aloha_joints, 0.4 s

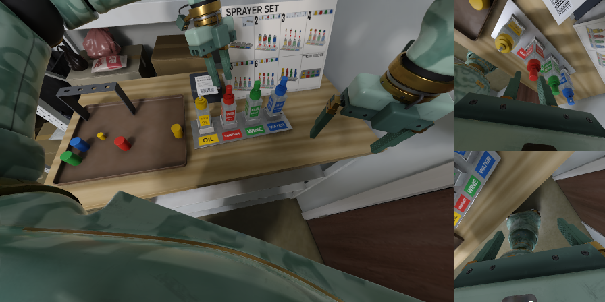R joints 120 43 -95 122 -107 109 -137, 398 -157 201, -1 0 -100, 0 -100 0, 110. L joints 111 38 -93 87 150 -106 144, 518 153 195, -16 -29 -95, 87 -49 0, 34. Torso joints 280. Base. Head 18 60. Camera 154 20 458, 48 15 -87, 31 -95 0
[1.933, 0.664, -1.623, 1.521, 2.612, -1.847, 2.511, 0.31, 2.102, 0.748, -1.661, 2.133, -1.871, 1.907, -2.384, 1.00, 0.280, 0.000, 0.000, 0.000, 0.314, 1.046]

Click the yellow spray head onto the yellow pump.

[1.963, 0.930, -1.640, 1.739, 2.612, -1.956, 2.414, 0.31, 2.102, 0.748, -1.661, 2.133, -1.871, 1.907, -2.384, 1.00, 0.280, 0.000, 0.000, 0.000, 0.313, 1.046]
